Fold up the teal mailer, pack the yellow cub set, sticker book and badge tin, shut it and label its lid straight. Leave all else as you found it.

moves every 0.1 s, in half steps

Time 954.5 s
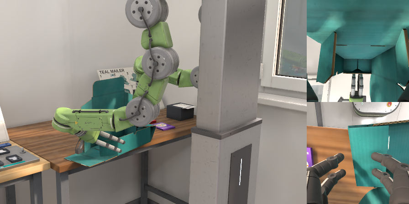C512 R488607662500600504436503423051t518466647i518533646m482536647r482467646e552550619 L449619609548556567419499558126t518600627i518398629m482397629r482601629e490568543

hold
Ri500526501m500499500
Li500502501m500502501r500498501
Rm500498500 Li500508505m500509505r500492505
L500500500i500513508m500513508r500487508
Li500512508m500512507r500492505
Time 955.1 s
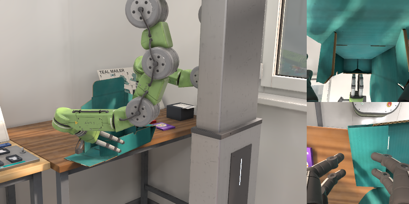C512 R488607662500600504436503423050t518466647i518533646m482536647r482467646e552550619 L449619609548556567419499558126t518602627i518405633m482405633r482595633e490568543

Ri500527501m500498500 Li500505503m500504502
Rm500497500 Li500504502m500503502r500496502
Lt500497502i500504502m500504502r500495503
Lt500495504i500509505m500509505r500491505
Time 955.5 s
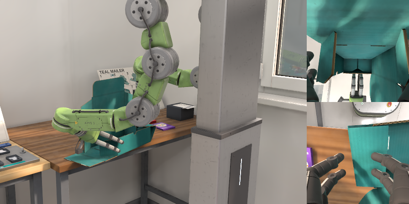C512 R488607662500600504436503423051t518466647i518533646m482535646r482467646e552550619 L449619609548556567419500558126t518601627i518412637m482411637r482589637e490568543

Rm500497501
Rm500497501 Lt500496503m500507504r500493504
Rm500497501 Lt500496503i500506503m500507504r500491505
L500500500t500497502
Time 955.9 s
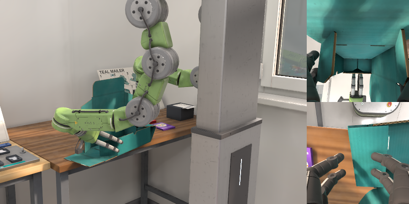C512 R488607662500600504436503423051t518466647i518533646m482535647r482467646e552550619 L449619609548556567419500558126t518595632i518421642m482417640r482586639e490568543

Li500505502m500508504r500490505
Rm500497500 Lt500499500i500505502m500510504r500489505
Lt500499501i500507503m500512505r500487506
Lt500498501i500508503m500513505r500486506
Ri500526502 Li500507503m500511505r500488506
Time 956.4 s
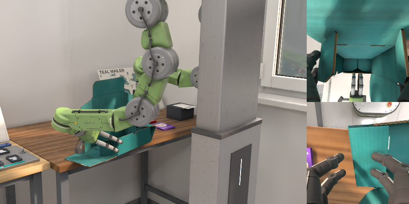C512 R488607662500600504436503423051t518466647i518534646m482533647r482467646e552550619 L449619609548556567419500558126t518594632i518422643m482418641r482585639e490568543

Lt500501499i500504502m500508504r500490505
Li500503501m500506503r500492504
R505526493i500525502 Lt500503498i500502501m500506503r500493504
R503516495 Lt500501499i500503501m500508504r500491505
